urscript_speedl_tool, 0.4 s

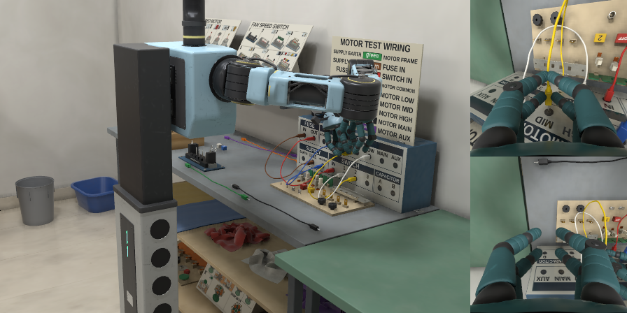R 353 418 1578, 0 100 0, -52 0 86, 20, tips 18 -18 131, 19 18 131, -19 18 131, -19 -18 131. L 348 480 1755, 21 91 -34, -48 40 78, 0, tips 18 4 131, 19 -6 132, -19 -10 130, -19 11 130. Base. Camera 1437, 0 27 96, 100 -1 0

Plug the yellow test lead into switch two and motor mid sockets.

speedl(in_tool([0.000, 0.001, -0.001, 0.00, 0.00, 0.00]), a=5) # right
rq_move(208) # right
set_thumb([0.000, 0.000, 0.000]) # right
set_index([0.000, 0.000, 0.000]) # right
set_middle([0.000, 0.000, 0.000]) # right
set_ring([0.000, 0.000, 0.000]) # right
speedl(in_tool([-0.008, 0.003, 0.005, 0.00, 0.00, 0.00]), a=5) # left
rq_move(254) # left
set_thumb([0.000, 0.000, 0.000]) # left
set_index([0.000, 0.000, 0.000]) # left
set_middle([0.000, 0.000, 0.000]) # left
set_ring([0.000, 0.000, 0.000]) # left
set_base([0.000, 0.000, 0.000])
